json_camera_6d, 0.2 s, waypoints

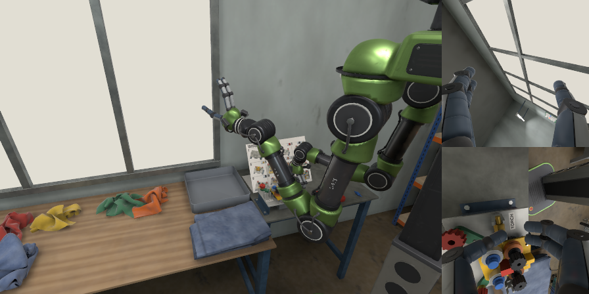R 424 228 1325, 10 98 18, 28 14 -95, 25, tips 0 -21 129, 12 21 130, -12 21 131. L -30 -190 890, -59 -78 19, -45 52 73, 126, tips 0 75 145, 12 -74 147, -12 -74 147. Base. Camera 924, -1 -89 -45
{"right": {"position": [0.424, 0.228, 1.325], "rotation": [0.955, -0.145, 0.258, 0.278, 0.145, -0.950], "gripper": 0.025, "thumb": [0.000, -0.021, 0.129], "index": [0.012, 0.021, 0.130], "middle": [-0.012, 0.021, 0.131]}, "left": {"position": [-0.030, -0.190, 0.890], "rotation": [0.670, -0.341, 0.660, -0.452, 0.517, 0.727], "gripper": 0.126, "thumb": [0.000, 0.075, 0.145], "index": [0.012, -0.074, 0.147], "middle": [-0.012, -0.074, 0.147]}, "base": [0.000, 0.000, 0.000]}

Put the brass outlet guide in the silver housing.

{"right": {"position": [0.424, 0.229, 1.325], "rotation": [0.955, -0.145, 0.257, 0.273, 0.095, -0.957], "gripper": 0.027, "thumb": [0.000, -0.023, 0.130], "index": [0.012, 0.021, 0.130], "middle": [-0.012, 0.021, 0.131]}, "left": {"position": [-0.030, -0.190, 0.890], "rotation": [0.670, -0.342, 0.659, -0.452, 0.517, 0.727], "gripper": 0.126, "thumb": [0.000, 0.075, 0.145], "index": [0.012, -0.074, 0.147], "middle": [-0.012, -0.074, 0.147]}, "base": [0.000, 0.000, 0.000]}
